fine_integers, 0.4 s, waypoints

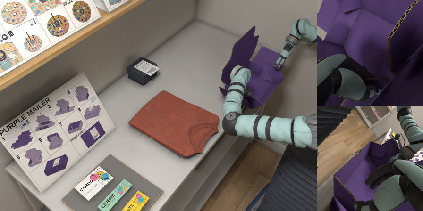R 452 -263 113, 14 6 -99, -11 99 5, 33, tips 13 16 104, 17 62 105, 3 62 105. L 524 -3 29, 20 20 -96, -17 97 17, 0, tips 14 -33 104, 17 -42 105, 6 -43 104. Base. Camera -23 1058 1140, 49 -48 -72, -70 -71 0
45182,-26277,11331,-1624,29963,828,3341,1292,1642,10428,1736,6237,10544,341,6247,10481,52352,-341,2854,-2157,29021,2757,0,1382,-3320,10417,1733,-4240,10497,615,-4315,10413,0,0,0

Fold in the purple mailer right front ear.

45355,-26378,10155,-1620,29990,815,2702,1291,1987,10378,1736,5938,10494,340,6139,10483,52288,-282,2503,-2154,29085,2830,28,1782,-7020,8017,1583,-1945,9156,399,-3176,9805,13,-3,-1
